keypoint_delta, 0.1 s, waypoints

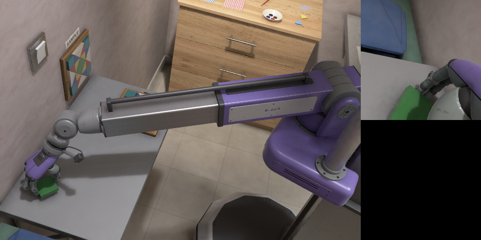R -293 1039 646, 4 100 3, -78 5 -62, 51, tips 15 13 122, 23 79 123, 6 79 123, -8 28 66, -17 30 57. Base. Camera 1071, 9 73 68, 99 -12 0

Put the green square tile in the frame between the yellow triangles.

R512478517487502491509500508t501521496i499489499m500488497r500500497l500500500 B500500500
